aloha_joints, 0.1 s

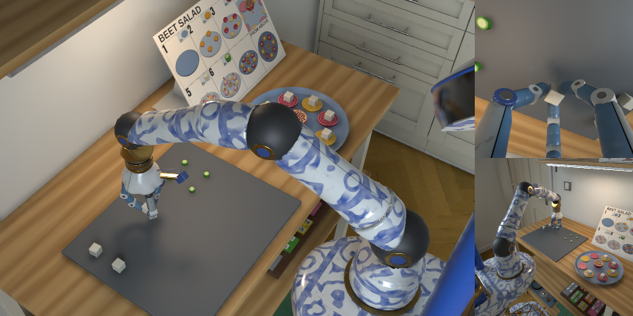R joints -23 43 -14 79 11 60 -82, 591 133 61, 0 0 -100, 2 100 0, 20, tips 0 -16 146, 16 9 146, -17 9 147. Torso joints 520. Base. Camera -30 672 1127, 38 -55 -75, -82 -57 0
[-0.396, 0.742, -0.242, 1.379, 0.193, 1.045, -1.434, 0.14, 0.000, -0.016, 0.146, 0.016, 0.009, 0.146, -0.017, 0.009, 0.147, 0.520, 0.000, 0.000, 0.000]

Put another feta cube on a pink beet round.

[-0.333, 0.654, -0.244, 1.536, 0.179, 0.981, -1.515, 0.04, 0.000, -0.012, 0.144, 0.011, 0.007, 0.144, -0.010, 0.006, 0.143, 0.520, 0.000, 0.000, 0.000]
